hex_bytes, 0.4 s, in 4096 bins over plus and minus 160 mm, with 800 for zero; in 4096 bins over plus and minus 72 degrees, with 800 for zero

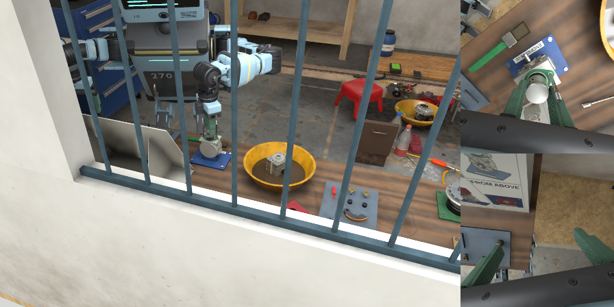R -552 679 1190, -1 100 1, -100 -1 0, 110. L -78 712 1102, 0 100 0, 42 0 -91, 32. Base. Camera 846, -1 60 80, 100 1 0

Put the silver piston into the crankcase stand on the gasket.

800800800800800800000800801862800800800FF8800800800
